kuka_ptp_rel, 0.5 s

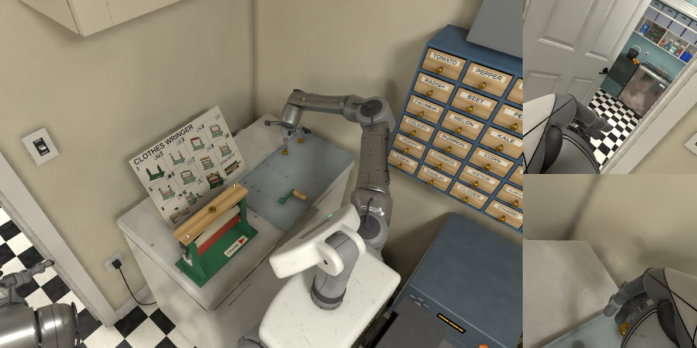R joints 93 81 -111 75 -105 56 -102, 665 -585 93, 0 0 -100, 57 -82 0, 68, tips 12 9 134, 26 93 136, 7 93 135, -11 43 71. L joints 31 52 22 129 51 -93 98, 605 420 376, 62 -65 -44, -69 -72 7, 104, tips 9 10 133, 25 -112 135, 6 -113 135, -11 -113 131. Torso joints 680. Base. Camera -74 335 1124, 47 -49 -73, -71 -70 1

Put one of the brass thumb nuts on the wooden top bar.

R: PTP_REL {A1 -1.41, A2 -0.73, A3 -0.07, A4 -0.26, A5 -0.65, A6 -1.15, A7 1.19}
R: GRIP(47.5)
R: SET_thumb({thumb_x 2.0, thumb_y 12.6, thumb_z 0.0})
R: SET_index({index_x 0.0, index_y -11.2, index_z 0.0})
R: SET_middle({middle_x 0.0, middle_y -12.1, middle_z 0.0})
